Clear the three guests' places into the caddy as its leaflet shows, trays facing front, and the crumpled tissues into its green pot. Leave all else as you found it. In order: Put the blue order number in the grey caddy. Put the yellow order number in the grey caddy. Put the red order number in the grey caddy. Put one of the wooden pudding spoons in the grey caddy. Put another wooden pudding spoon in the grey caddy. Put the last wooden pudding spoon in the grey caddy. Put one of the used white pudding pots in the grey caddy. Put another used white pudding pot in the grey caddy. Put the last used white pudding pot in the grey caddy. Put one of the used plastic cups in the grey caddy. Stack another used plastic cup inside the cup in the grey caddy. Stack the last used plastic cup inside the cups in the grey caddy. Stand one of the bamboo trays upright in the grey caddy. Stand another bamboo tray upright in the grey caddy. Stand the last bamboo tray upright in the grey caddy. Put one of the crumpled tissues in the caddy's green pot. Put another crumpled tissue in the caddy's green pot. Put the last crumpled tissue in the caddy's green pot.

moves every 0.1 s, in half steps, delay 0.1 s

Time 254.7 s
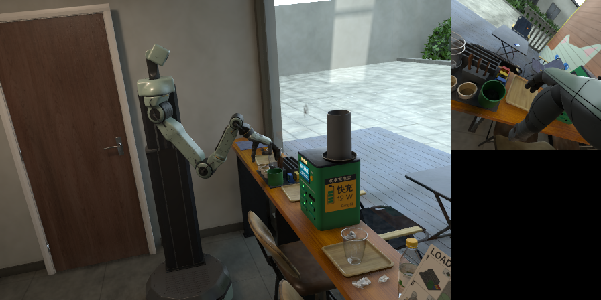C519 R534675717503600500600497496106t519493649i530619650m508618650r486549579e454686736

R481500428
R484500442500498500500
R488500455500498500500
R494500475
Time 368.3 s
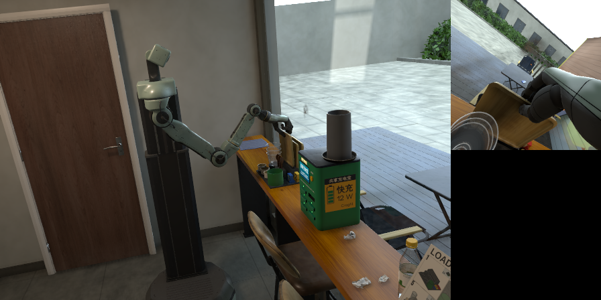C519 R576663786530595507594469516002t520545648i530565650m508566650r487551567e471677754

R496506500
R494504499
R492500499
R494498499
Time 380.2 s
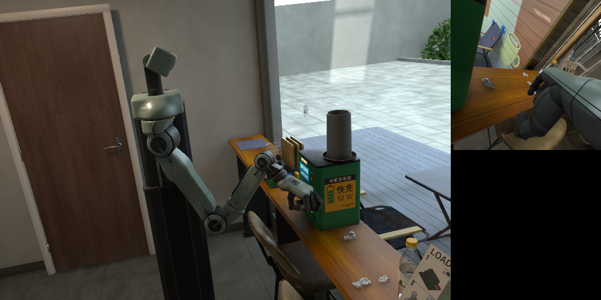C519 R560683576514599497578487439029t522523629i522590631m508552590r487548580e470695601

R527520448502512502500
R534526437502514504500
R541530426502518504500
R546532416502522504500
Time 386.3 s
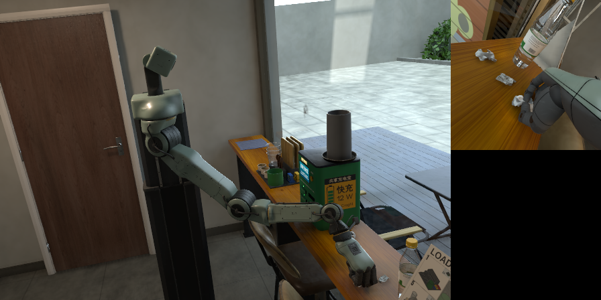C519 R593725516500600500539500408000t523544629i526562631m508552582r487548574e498668577

R500494500m500500496r500501497
R500484500m500500496r500501497
R500472500m500501497r500501497
R500464500
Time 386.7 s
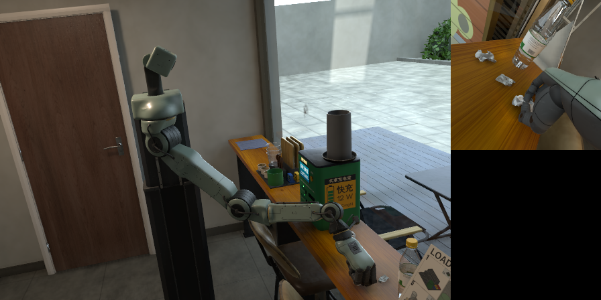C519 R593723516500600500539500408000t523544629i526562631m508553577r487550570e498668577

R500458500500500502500m500501499r500501498
R500452500r500502499
R500452502
R500456502
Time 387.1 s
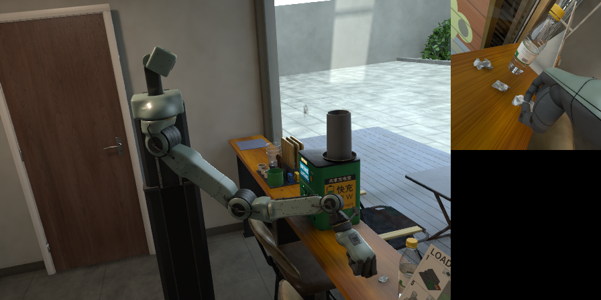C519 R593712516500600500539500408000t523544629i526562631m508554576r487552568e498667577

R500468500
hold
R500498500
R500500500
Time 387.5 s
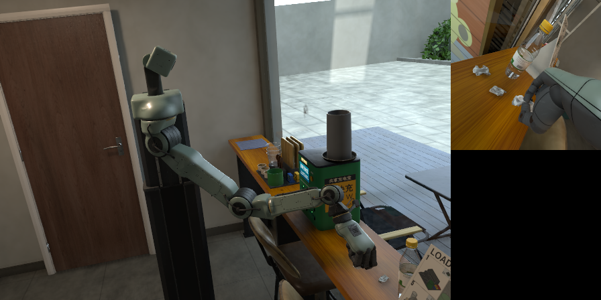C519 R593708516500600500539500408000t523544629i526562631m508554576r487552568e499666576

hold
R493494507500498500500
R486486521502492502500
R476482538504484502500
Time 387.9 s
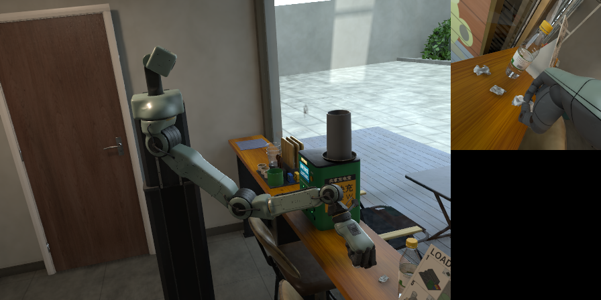C519 R591706519499600500541501409000t522544629i526562631m508554576r487552568e498668577

R465482555504478502500
R453486570506472505500
R448488581508466505500
R443490587508464505500
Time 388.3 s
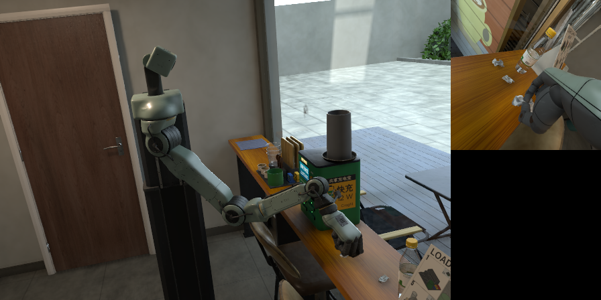C519 R582703533497600503560504420000t522544629i526562631m508554576r487552568e489679583

R441490591505464507500
R445490587505464507500
R454494578506468505500
R462496565506474505500
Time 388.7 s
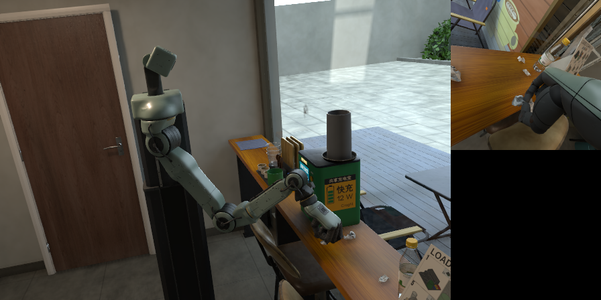C519 R569701554493600504580508440000t522544629i526562631m508554576r487552568e479688589

R469496553506480505500
R478496536504486502500
R491498515
R498500504
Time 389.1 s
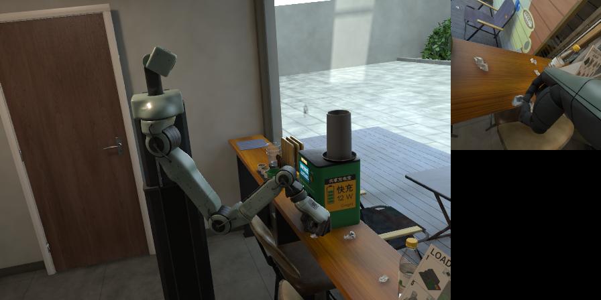C519 R565700560492600505584510447000t522544629i526562631m508554576r487552568e476691592

hold
hold
hold
hold
B494500500
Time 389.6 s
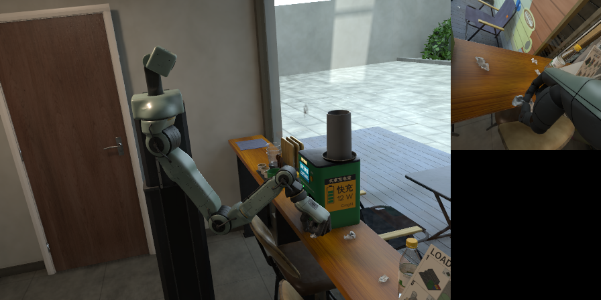C519 R565700561491599505584510447000t522544629i526562631m508554576r487552568e476690592

B482500500
R500498504 B469500501
B459500502
B452500502
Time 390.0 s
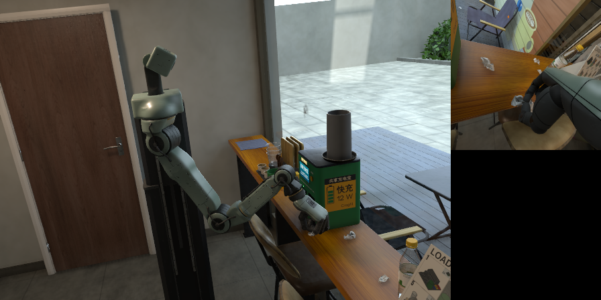C519 R563700573491599506584511447000t522544629i526562631m508554576r487552568e474690604

B450500501
B452500501
B457500502
B466500502
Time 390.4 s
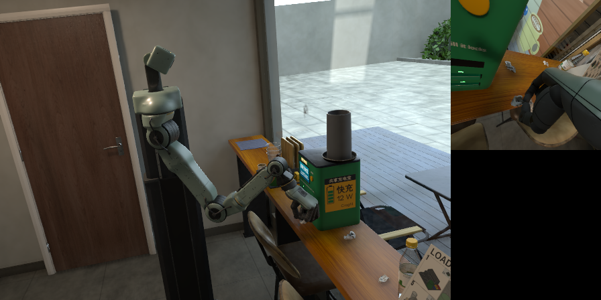C519 R560700592491599505584510447000t522544629i526562631m508554576r487552568e470690625

B479500501
hold
hold
hold
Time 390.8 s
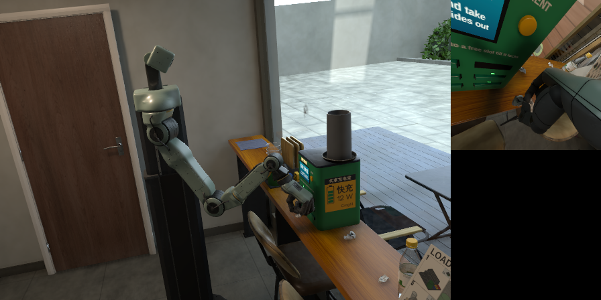C519 R559700600491599505585510448000t522544629i526562631m508554576r487552568e469690630

hold
hold
hold
hold
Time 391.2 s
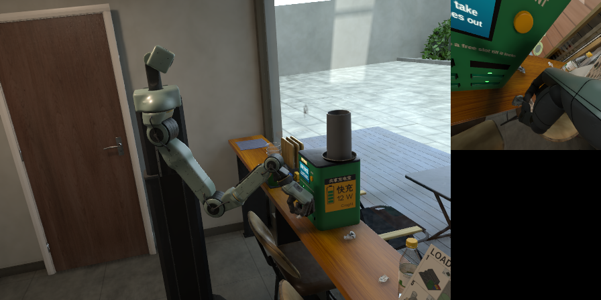C519 R559700600491599505585510448000t522544629i526562631m508554576r487552568e470690630

hold
R496498522500492500500
R489496547500484498500
R485494567500478498500
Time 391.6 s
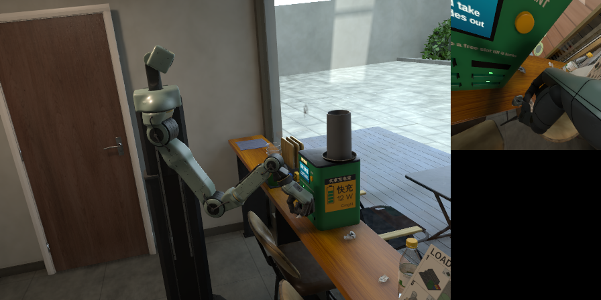C519 R558700605492600505588510453000t522544629i526562631m508554576r487552568e468692632

R482494579500472498500
R480494592502466498500
R479494606502462498500
R482492617502458498500
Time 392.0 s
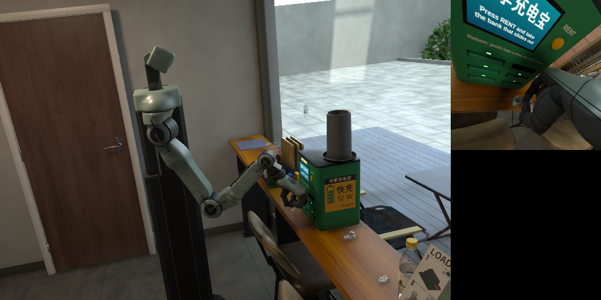C519 R553698625493600503597508476000t522544629i526562631m508554576r487552568e463695638

R481492625502456498500
R483490627502456498500
R485492625504456498500
R489492626504456498500
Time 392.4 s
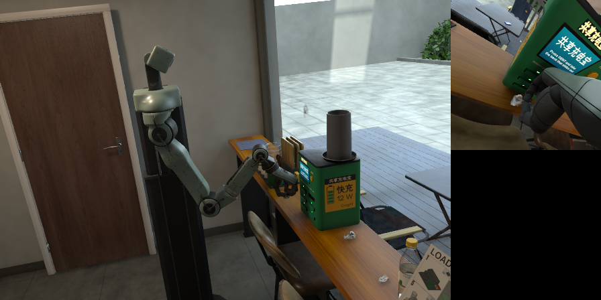C519 R550697649494600501600506505000t522544629i526562631m508554576r487552568e461696646

R491492628502456498500
R493492630502456498500
R495494628504456498500
R499494627504456498500
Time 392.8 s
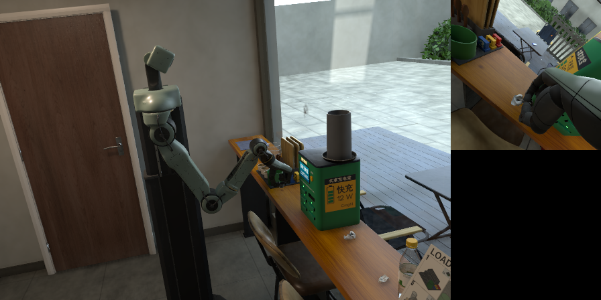C519 R548695681495600499591505542000t522545629i526562631m508554576r487552568e463695654

R501492627502456496500
R501494627502456496500
R503494623504458498500
R508494615504460498500
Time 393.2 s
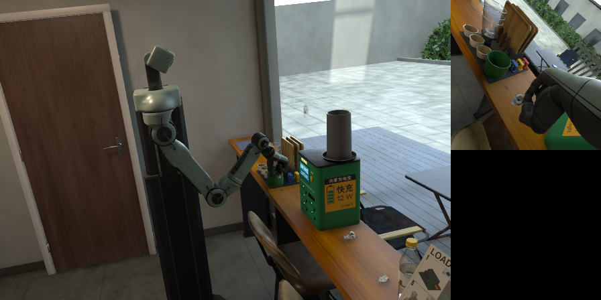C519 R548694705497600499575503567000t522545629i526562631m508554576r487552568e469690664

R509494609502462496500
R510496600502464496500
R511498592502468498500
R509500583504472498500
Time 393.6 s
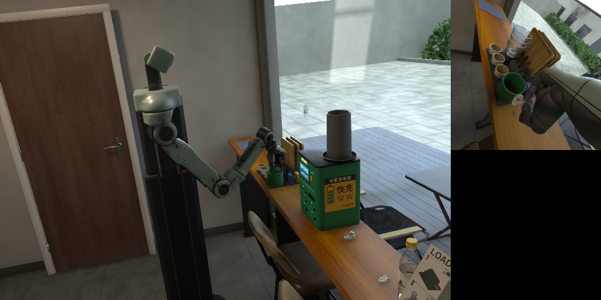C519 R550693731499600498550502586000t522545629i526562631m508554576r487552568e476684673

R508504575504474498500
R508518561502478496500
R507530545502484498500
R504538523
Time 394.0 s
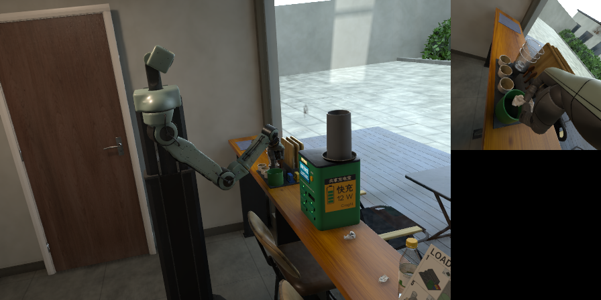C519 R552697745500600499535501594000t521545629i526562631m508554576r487552568e479679679

R502538504502498498500
R500534498
R500526498
R500514498
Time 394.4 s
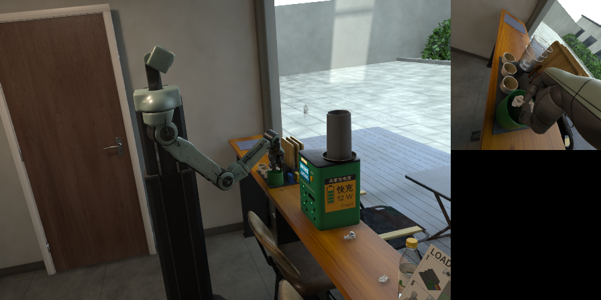C519 R552704746500600500534500594000t521545629i526562631m508554576r487552568e477681678

R500504500
hold
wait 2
Rt501503498i500499497m500500503r500498502
Rt501496499i498509499m500500507r500497508
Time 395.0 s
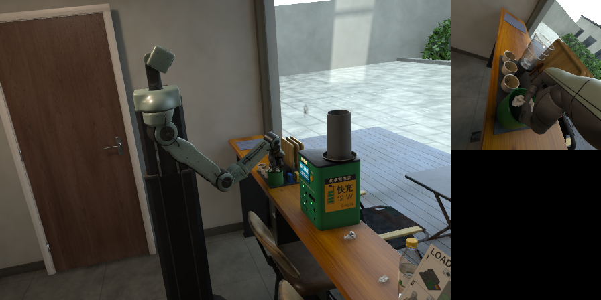C519 R552705746500600500534500594000t521545629i526562631m508554577r487552568e477681678

Rt501491500i498515500m500497510r500498507
Rt501489501i498515501m500497507r500499507
Rt500493501i499508501m500499505r500499506
Rm500501504
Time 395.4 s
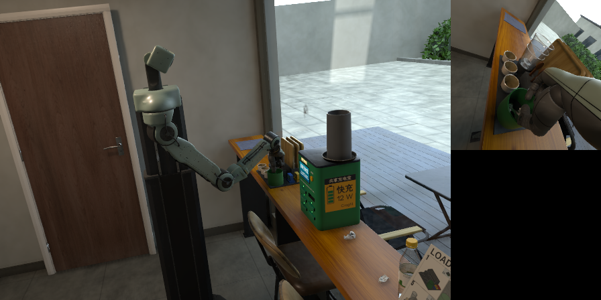C519 R552705746500600500534500594009t522536628i524577630m508551586r487549576e477681678

Rm500502503
Rm500501502
hold
hold
R499482494500502500500
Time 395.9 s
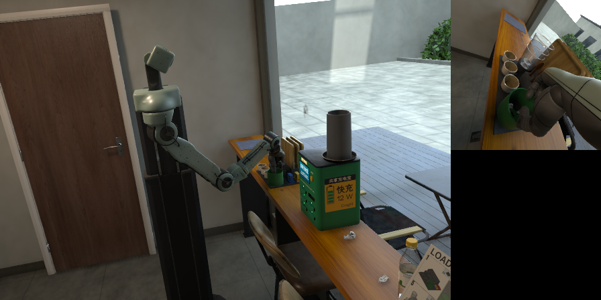C519 R552705746500600500534500594012t522534629i524578631m508552590r487548580e477681678

R496466483500506500500t500499500i500502500
R492470461500514500500t500495500i499505499
R489484436500522500500t500492501i499508499
R487494414500528500500t500492500i499508500
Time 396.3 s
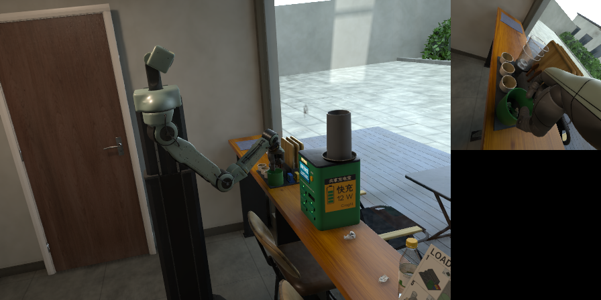C519 R551699737501600500544499590019t522530629i523583630m508552590r487548580e475684674

R484500400500532500500t500494500
R483504390500536500500
R484506382500538500500
R485506378498538502500
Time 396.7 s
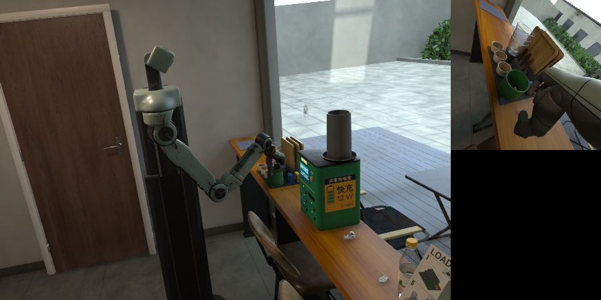C519 R547699714502600501566498575027t522524629i522588630m508552590r487548580e465693663

R485506378498538502500
R486506380498540500500
R490506380498540500500
R491506389500536502500
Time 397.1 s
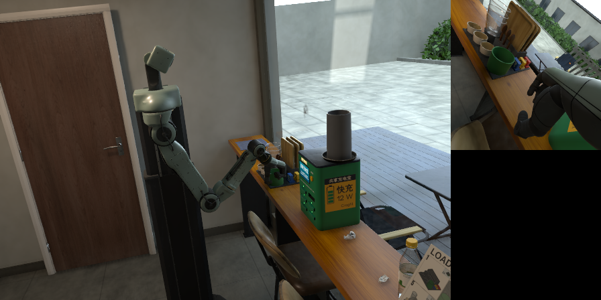C519 R545700690502600501583497555027t522524629i522588631m508552590r487548580e455699654

R492506399500532502500
R493506411498528502500
R494506423498524502500
R496504439498520500500
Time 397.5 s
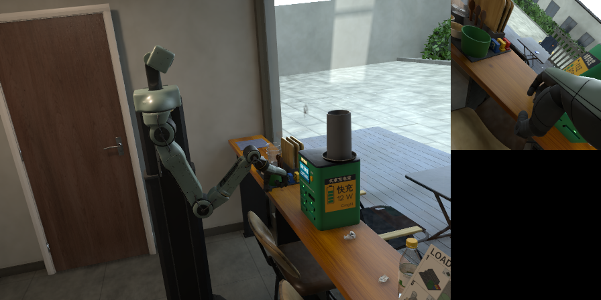C519 R543701667502600502595498532027t522524629i522588631m508552590r487548580e450701648

R497504453498516500500
R499502474
R499500492
hold
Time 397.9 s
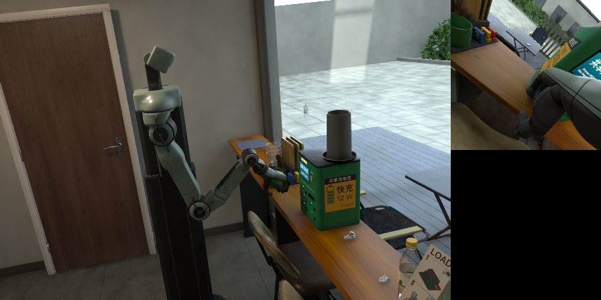C519 R542701660502600501597498525027t522524629i522588631m508552590r487548580e448701647

hold
hold
B506500500
B516500500
